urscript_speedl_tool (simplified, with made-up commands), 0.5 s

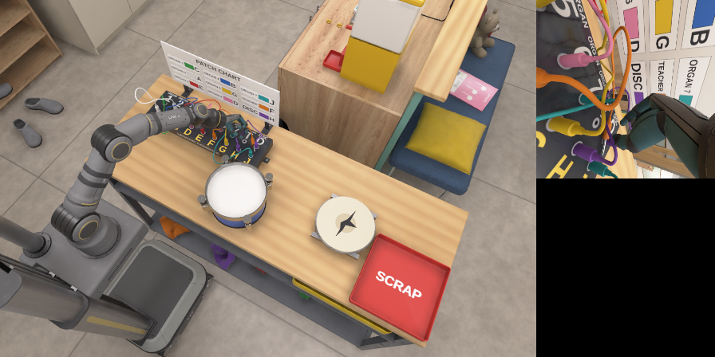R -98 1162 778, 50 79 -36, 56 2 83, 9, tips 12 24 104, 13 55 106, 6 36 62. Base. Camera 1259, 0 89 45, 100 0 0

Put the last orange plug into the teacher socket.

speedl(in_tool([-0.003, 0.001, -0.001, -0.01, 0.64, 0.00]), a=5)
rq_move(227)
set_thumb([0.000, 0.000, 0.000])
set_index([0.000, -0.003, -0.001])
set_middle([0.000, 0.000, 0.000])
set_base([0.000, 0.000, 0.000])
